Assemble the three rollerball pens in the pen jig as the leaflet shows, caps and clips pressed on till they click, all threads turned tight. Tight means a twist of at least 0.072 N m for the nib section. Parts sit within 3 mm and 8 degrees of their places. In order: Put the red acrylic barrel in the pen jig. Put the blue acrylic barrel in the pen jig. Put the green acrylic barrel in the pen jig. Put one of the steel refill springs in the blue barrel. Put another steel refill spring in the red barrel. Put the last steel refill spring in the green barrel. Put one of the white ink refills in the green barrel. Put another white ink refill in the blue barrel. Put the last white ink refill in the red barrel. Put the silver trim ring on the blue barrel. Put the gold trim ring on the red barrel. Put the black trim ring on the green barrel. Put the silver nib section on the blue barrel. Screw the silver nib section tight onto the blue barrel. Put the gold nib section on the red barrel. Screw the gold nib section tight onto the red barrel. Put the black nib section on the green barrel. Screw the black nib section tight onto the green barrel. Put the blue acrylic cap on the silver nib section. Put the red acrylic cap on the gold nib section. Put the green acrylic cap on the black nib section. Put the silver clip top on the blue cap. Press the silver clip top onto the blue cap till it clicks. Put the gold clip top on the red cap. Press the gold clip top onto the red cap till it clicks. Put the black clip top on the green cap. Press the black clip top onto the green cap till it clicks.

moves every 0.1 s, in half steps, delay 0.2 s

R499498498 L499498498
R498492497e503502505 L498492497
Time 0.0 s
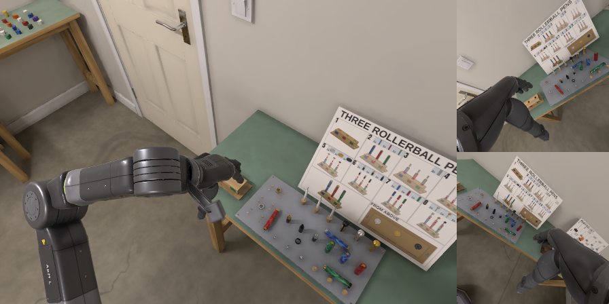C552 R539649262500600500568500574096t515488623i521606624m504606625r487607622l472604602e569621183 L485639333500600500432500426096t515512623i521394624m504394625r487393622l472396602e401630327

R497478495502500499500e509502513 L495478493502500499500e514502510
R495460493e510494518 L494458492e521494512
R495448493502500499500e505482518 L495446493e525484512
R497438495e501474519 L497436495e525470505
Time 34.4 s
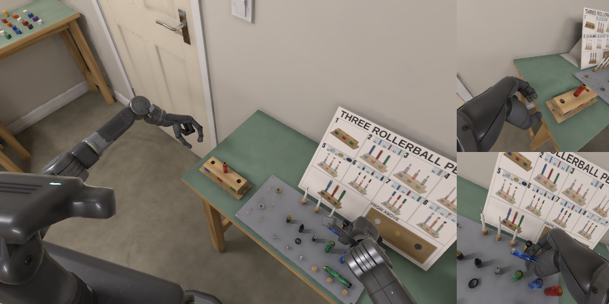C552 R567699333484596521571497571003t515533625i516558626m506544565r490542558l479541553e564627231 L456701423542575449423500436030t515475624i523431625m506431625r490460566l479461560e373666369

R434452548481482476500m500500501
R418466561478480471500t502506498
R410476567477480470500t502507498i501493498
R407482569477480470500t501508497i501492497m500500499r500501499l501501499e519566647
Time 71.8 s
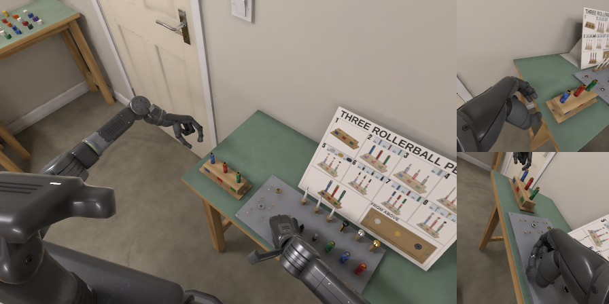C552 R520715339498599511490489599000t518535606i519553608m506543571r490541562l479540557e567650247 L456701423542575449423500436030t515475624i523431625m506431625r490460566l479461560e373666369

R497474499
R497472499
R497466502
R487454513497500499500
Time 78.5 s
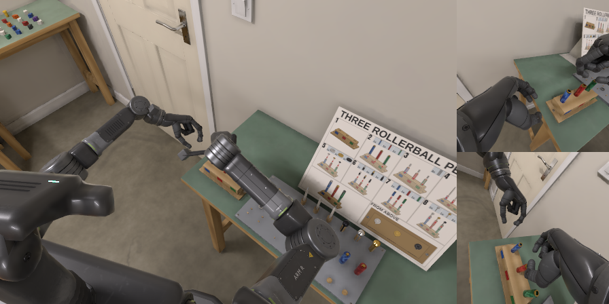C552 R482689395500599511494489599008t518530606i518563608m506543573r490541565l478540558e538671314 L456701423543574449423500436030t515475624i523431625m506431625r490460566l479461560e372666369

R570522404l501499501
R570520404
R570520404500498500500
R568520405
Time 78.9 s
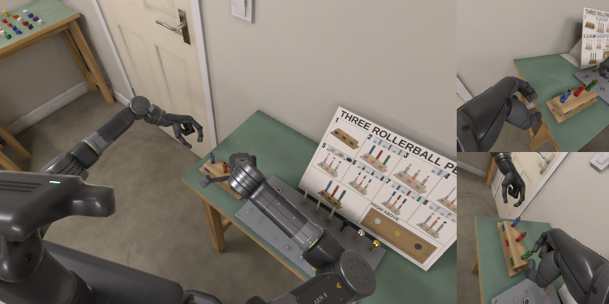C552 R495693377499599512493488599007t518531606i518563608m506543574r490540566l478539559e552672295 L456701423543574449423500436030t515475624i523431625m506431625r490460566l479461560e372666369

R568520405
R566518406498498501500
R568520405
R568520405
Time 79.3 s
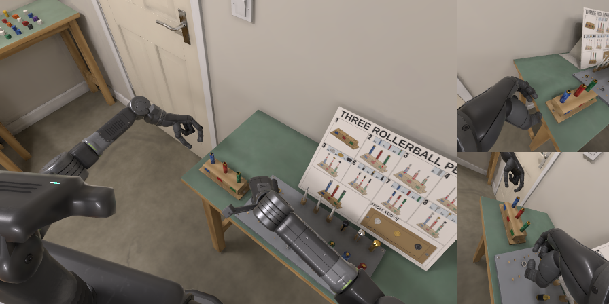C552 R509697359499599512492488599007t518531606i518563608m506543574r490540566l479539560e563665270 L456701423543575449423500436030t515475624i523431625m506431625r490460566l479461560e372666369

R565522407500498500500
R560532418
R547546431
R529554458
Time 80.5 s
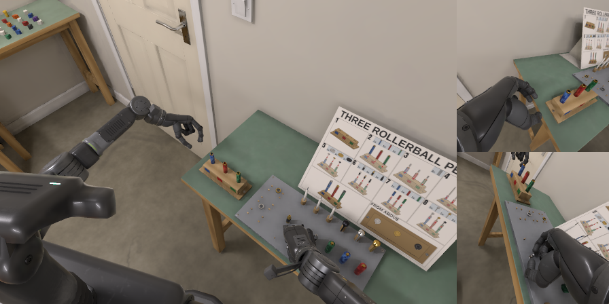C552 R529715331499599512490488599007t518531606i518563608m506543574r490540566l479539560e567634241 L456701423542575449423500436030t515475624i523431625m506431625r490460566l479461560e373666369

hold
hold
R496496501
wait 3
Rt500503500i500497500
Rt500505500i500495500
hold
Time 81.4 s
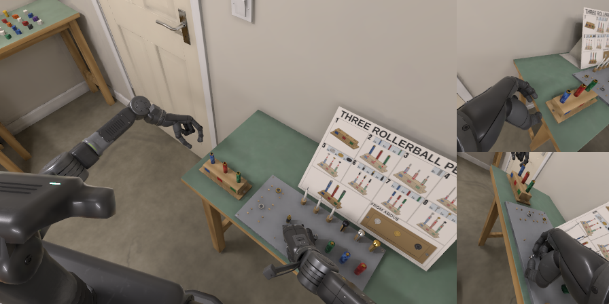C552 R529715331499599512490488599007t518531606i518563608m506543574r490540566l479539560e567634241 L456701423542575449423500436030t515475624i523431625m506431625r490460566l479461560e373666369

Ri501495500
Ri501495500
Rt500501500i501495500
Rt500502500i500495499
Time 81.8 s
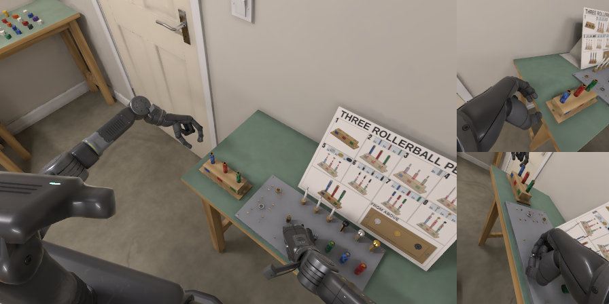C552 R529715331499599512490488599000t518536606i518558608m506543574r490540566l479539560e567634241 L456701423542575449423500436030t515475624i523431625m506431625r490460566l479461560e373666369

Rt500499500i500499499
Rt500499499i500499499m500500498r500501498l500501498
hold
Rt500502499i500498499m500500497r500500497l500500498
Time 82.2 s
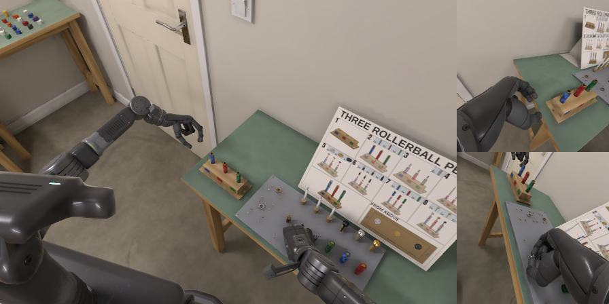C552 R529715331499599512490488599000t517535607i519555608m506543574r490540566l479539560e567634241 L456701423542575449423500436030t515475624i523431625m506431625r490460566l479461560e373666369

Rr500500498l500500498
R497498499
hold
hold
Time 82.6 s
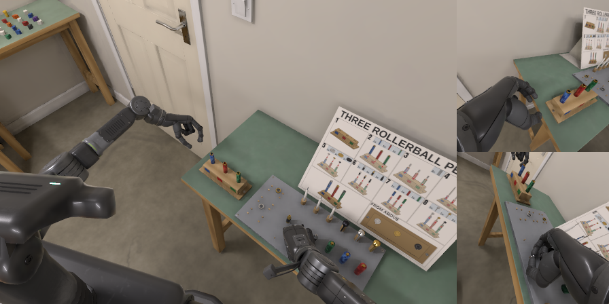C552 R529715331499599512490488599000t517535606i519554608m506543571r490540563l479539557e567634241 L456701423542575449423500436030t515475624i523431625m506431625r490460566l479461560e373666369

Ri500499500
R499492498
R499484498
R497476499
R497472499
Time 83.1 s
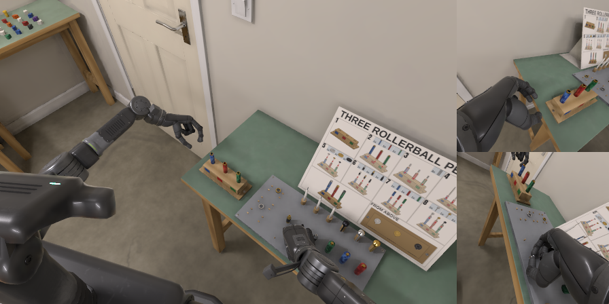C552 R529715331499599512490488599000t517535606i519554608m506543571r490540563l479540557e567634241 L456701423542575449423500436030t515475624i523431625m506431625r490460566l479461560e373666369

R497470499
R497466499497500499500
R489456512
R478444535493500500500
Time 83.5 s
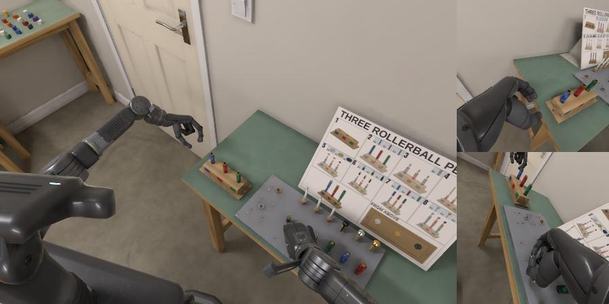C552 R529710331499599512490488599000t517535606i519554608m506543571r490540563l479540557e567631240 L456701423542575449423500436030t515475624i523431625m506431625r490460566l479461560e373666369

R459444560490500500500
R442456581487500499500e506638593
R432466595487500499500
R429470602488500496500
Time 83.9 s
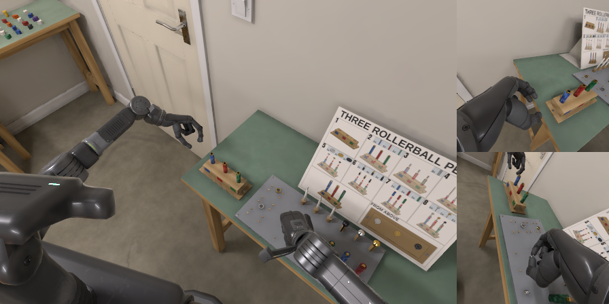C552 R525701337499600508490492599000t517535606i519554608m506543571r490540563l479540557e568637243 L456701423542575449423500436030t515475624i523431625m506431625r490460566l479461560e373666369

R430472599488500496500
R429470597488500496500
R427470596487500499500
R429470597487500499500
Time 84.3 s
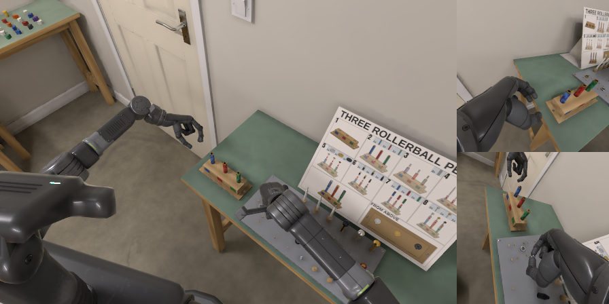C552 R513696356500600499490501599000t517535606i519554608m506543571r490540563l479540557e564663271 L456701423542575449423500436030t515475624i523431625m506431625r490460566l479461560e373666369

R430472599489500498500
R430472599489500498500
R430476596489500498500
R431478598489500498500
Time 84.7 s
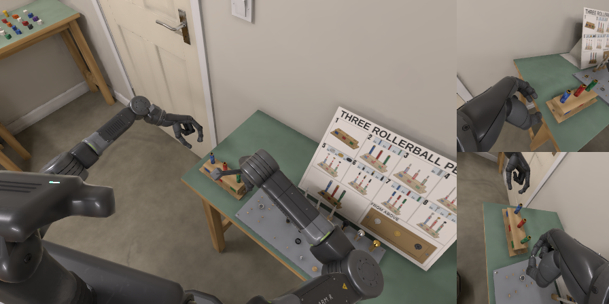C552 R499690374501599490489510599000t517535606i519554608m506543571r490540563l479540557e551667300 L456701423542575449423500436030t515475624i523431625m506431625r490460566l479461560e373666369

R443498580491500497500
R462524555493502497500
R482542527497502499500
R496540508
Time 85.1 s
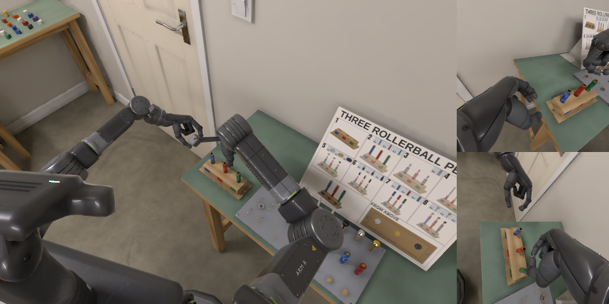C552 R486687392502598481489519598000t517535606i519554608m506543571r490540563l479540557e535663321 L456701423543575449423500436030t515475624i523431625m506431625r490460566l479461560e372666369

R502524499501500502500
R502510496
R501502497500500500500
hold
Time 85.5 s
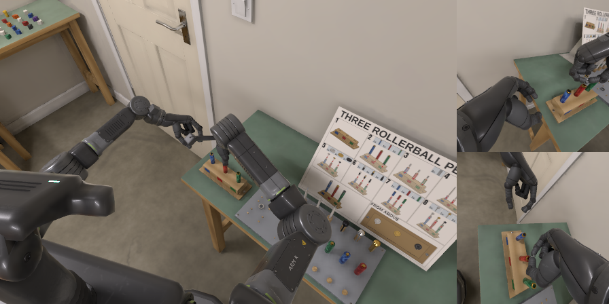C552 R484694396502598480490520597000t517535606i519554608m506543571r490540563l479540557e532665323 L456701423543575449423500436030t515475624i523431625m506431625r490460566l479461560e372666369

hold
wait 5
R503498498
hold
hold
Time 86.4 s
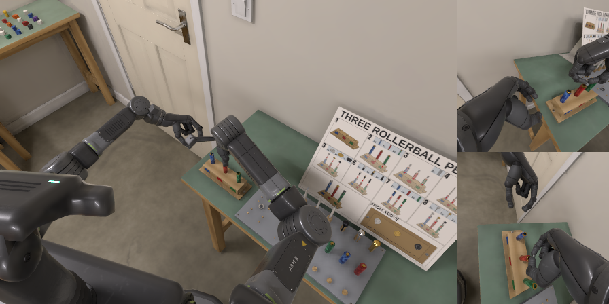C552 R484695396502598480490521597000t517535606i519554608m506543571r490540563l479540557e532666323 L456701423543575449423500436030t515475624i523431625m506431625r490460566l479461560e372666369

hold
R499502496
R501506494502500499500e508500497
R501506494
hold
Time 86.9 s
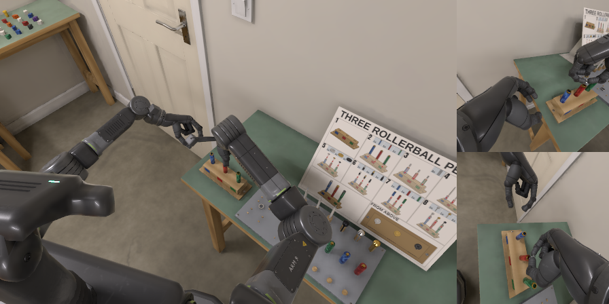C552 R484695396502598480490521597000t517535606i519554608m506543571r490540563l479540557e532666322 L456701423543575449423500436030t515475624i523431625m506431625r490460566l479461560e372666369

R500498500
R501500502501500502500
R499500503506500501500
R498498501513500501500
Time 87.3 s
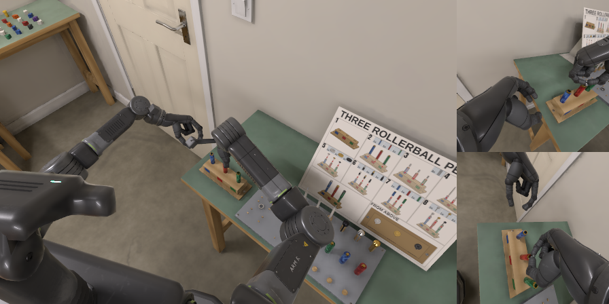C552 R484696396503598480490520597000t517535606i519554608m506543571r490540563l479540557e533666322 L456701423543575449423500436030t515475624i523431625m506431625r490460566l479461560e372666369

R499498496526500502500
R502498492534500503500
R502500489537500504500
R502500492534500503500
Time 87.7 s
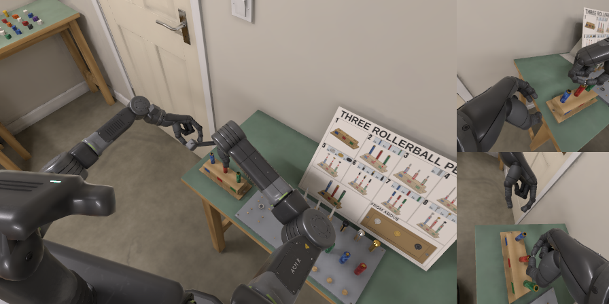C552 R484696397502599488490512599000t517535606i519554608m506543571r490540563l479540557e534667320 L456701423543574449423500436030t515475624i523431625m506431625r490460566l479461560e372666369

R500502493524500503500
R499502496
hold
hold
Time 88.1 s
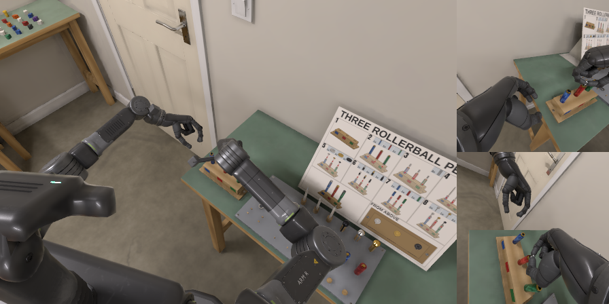C552 R484697396500600510490490599000t517535606i519554608m506543571r490540563l479540557e539673312 L456701423543575449423500436030t515475624i523431625m506431625r490460566l479461560e372666369

hold
R501498497502502499500t500501500
R501498497502506499500t500499500i500499500
R501500497500508500500i500501500
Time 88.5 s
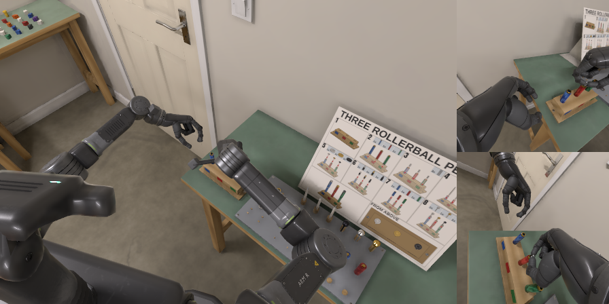C552 R484697396499599511490489599000t517535606i519554608m506543571r490540563l479540557e539674311 L456701423543575449423500436030t515475624i523431625m506431625r490460566l479461560e372666369

R499496498500506500500t500498500i500502500
R502482499500504500500t500497501i500503500
R504466495t500497500i499504500
R514452478t500496500i499507500m500500501r500500501l500500501
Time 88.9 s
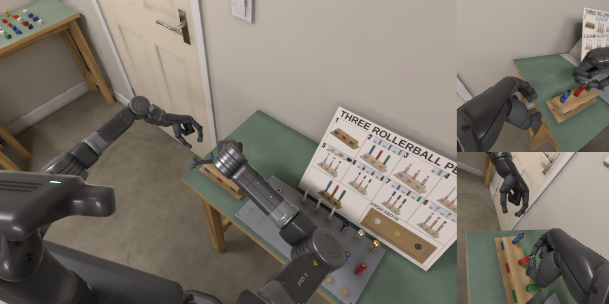C552 R484697396500599511494489599000t517534606i519555608m506543571r490540563l479540557e539674311 L456701423543575449423500436030t515475624i523431625m506431625r490460566l479461560e372666369

R529450458t500499500m500500502r500500502l500500502
R548470433500498500500
R559500416m500500502r500500502e563492418
R565518407l500500501
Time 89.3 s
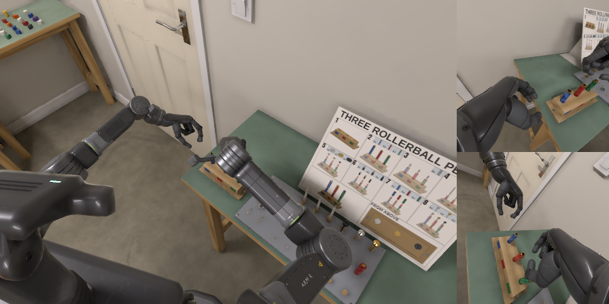C552 R488689391500599512495488599007t517530607i518562608m506543572r490540564l478539558e542671310 L456701423543574449423500436030t515475624i523431625m506431625r490460566l479461560e372666369

R566520406498498501500
R568520408
R568520408
R568520408500498500500
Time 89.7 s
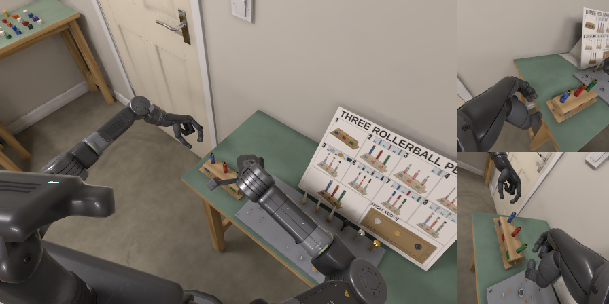C552 R500692374500599511494489599007t517531607i518563608m506543574r490540565l478539559e554670293 L456701423543575449423500436030t515475624i523431625m506431625r490460566l479461560e373666369

R565520407
R565520407500498500500
R565520407498498501500
R566518406
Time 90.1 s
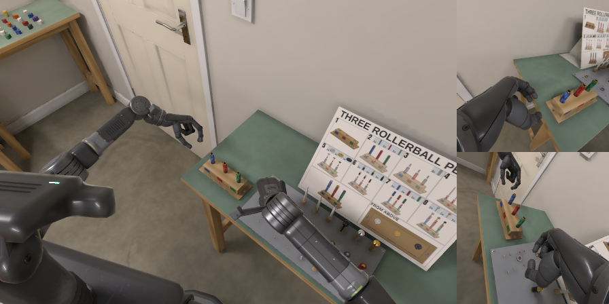C552 R514696356499599512493488599007t517531607i518563608m506543574r490540565l478539559e564662268 L456701423543575449423500436030t515475624i523431625m506431625r490460566l479461560e373666369

R565518407498498501500
R565518407500498500500
R564522410
R555536421500498500500e477404453
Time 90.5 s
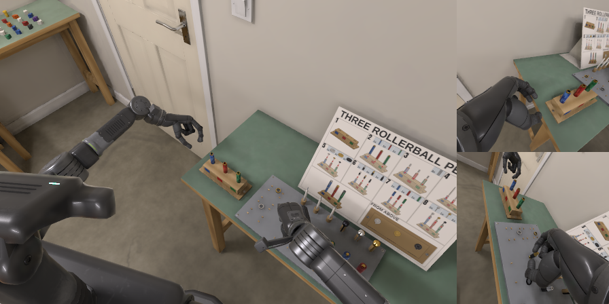C552 R527700339499599511491489599007t517531607i518563608m506543574r490540565l478539559e568640245 L456701423542575449423500436030t515475624i523431625m506431625r490460566l479461560e373666369

R545550438
R526554463
R510550483
R499540496
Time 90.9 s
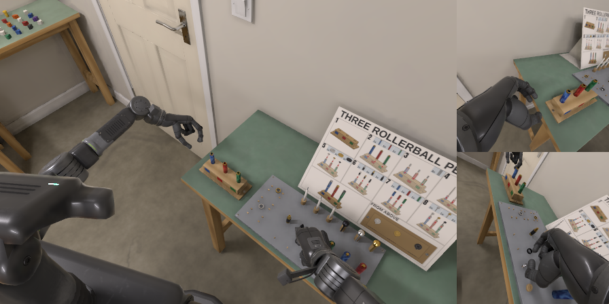C552 R537708325499599512490488599007t517531607i518563608m506543574r490540566l478539559e564620234 L456701423543575449423500436030t515475624i523431625m506431625r490460566l479461560e373666369

R497528499
R497514499
hold
hold
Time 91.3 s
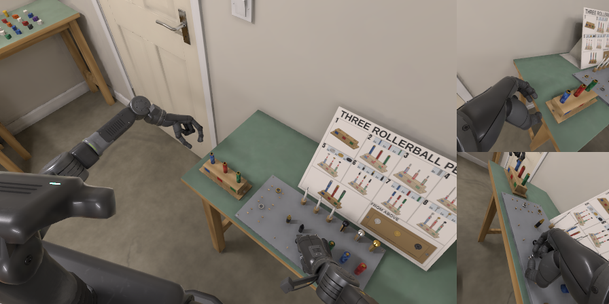C552 R538715324498599511490489599007t517531607i518563608m506543574r490540566l478539559e565624235 L456701423542575449423500436030t515475624i523431625m506431625r490460566l479461560e373666369

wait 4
R497496499
R496496501
hold
hold
hold
Rt500503500i500496500
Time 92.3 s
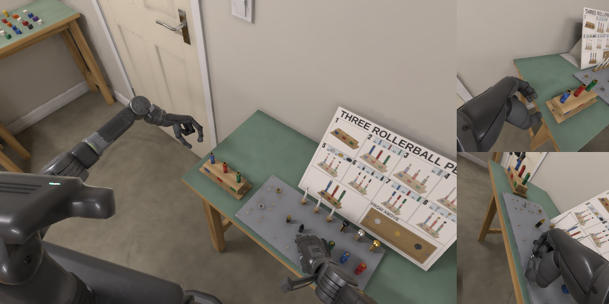C552 R538715324499599511490489599007t517531607i518563608m506543574r490540566l478539559e565625235 L456701423542575449423500436030t515475624i523431625m506431625r490460566l479461560e373666369

Rt501505500i501494500
hold
Rt500503500i501494500
Ri501494500
Rt500497499i501494499
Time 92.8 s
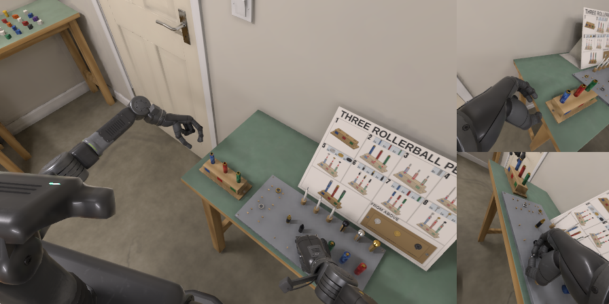C552 R538715324499599511490489599000t518535607i519558608m506543574r490540566l478539559e565625235 L456701423542575449423500436030t515475624i523431625m506431625r490460566l479461560e373666369

Rt500499498i500499498l501500500
Rm500501498r500500499l501500499
Rt500503499i499500499r500500498l501500498
Ri500499500m500500498l500500498
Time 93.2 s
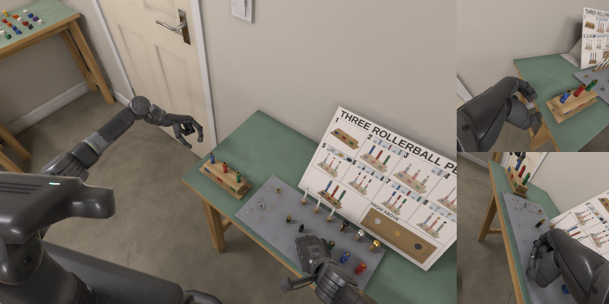C552 R538715324499599511490489599000t517533606i519553608m506543574r490540565l479540559e565625235 L456701423542575449423500436030t515475624i523431625m506431625r490460566l479461560e373666369

Rm500500498r500500498
hold
hold
R499488498
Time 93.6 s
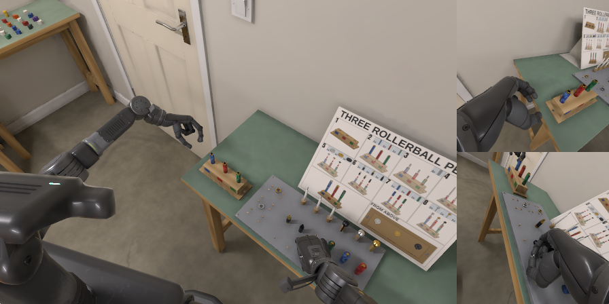C552 R538715324499599511490489599000t517535606i519554608m507544571r490540563l479540557e565625235 L456701423542575449423500436030t515475624i523431625m506431625r490460566l479461560e373666369

R499480498i500498500
R496474498
R496472498
R497470499
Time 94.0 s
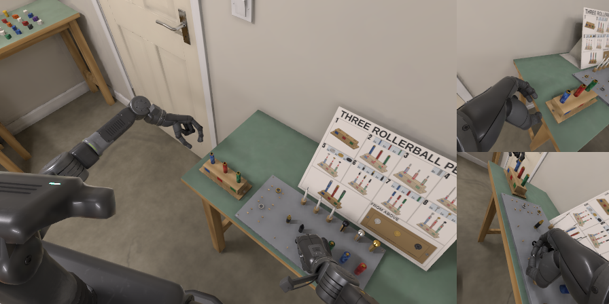C552 R538713324499599511490489599000t517535606i519554608m507544570r490540563l479540557e565624235 L456701423542575449423500436030t515475624i523431625m506431625r490460566l479461560e373666369

R498464504497498499500
R486452519494500499500
R471440539492500498500
R453446566490500500500
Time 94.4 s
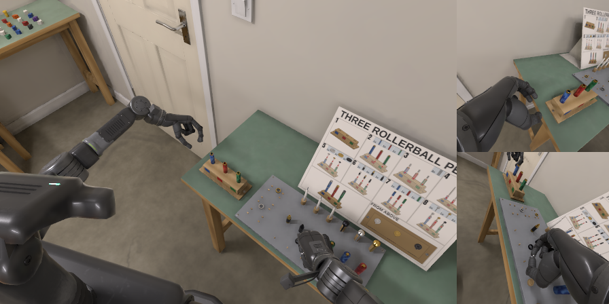C552 R537708324499599510490490599000t517535606i519553608m507544570r490540563l479540557e564620234 L456701423542575449423500436030t515475624i523431625m506431625r490460566l479461560e373666369

R441460584487500499500
R435470593487500499500
R433470597489500498500e496698629
R433470597489500498500e477656654
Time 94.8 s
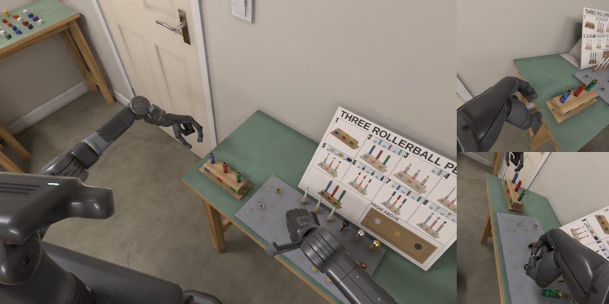C552 R529699337499600503490497599000t517535606i519553608m507544570r490540563l479540557e567631241 L456701423542575449423500436030t515475624i523431625m506431625r490460566l479461560e373666369

R430470596486500497500e464608667
R429470597486500497500
R430470596488500496500
R432472595489500498500
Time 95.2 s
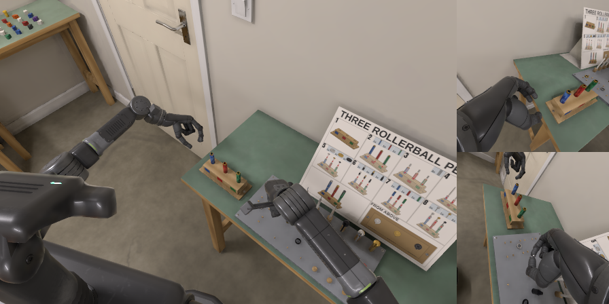C552 R516693355500600495490505599000t517535606i519553608m507544570r490540563l479540557e564663268 L456701423542575449423500436030t515475624i523431625m506431625r490460566l479461560e373666369

R432472595489500498500
R434478594489500498500
R436486590489500498500
R455512565492500498500
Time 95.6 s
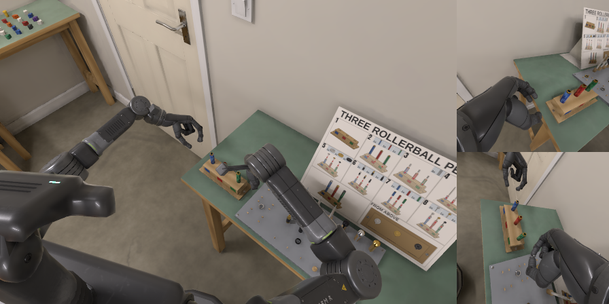C552 R503688374501599486490514599000t517535606i519553608m507544570r490540563l479540557e552668297 L456701423542575449423500436030t515475624i523431625m506431625r490460566l479461560e373666369

R474534537494500499500
R493542512497500499500
R498532501
R501516497
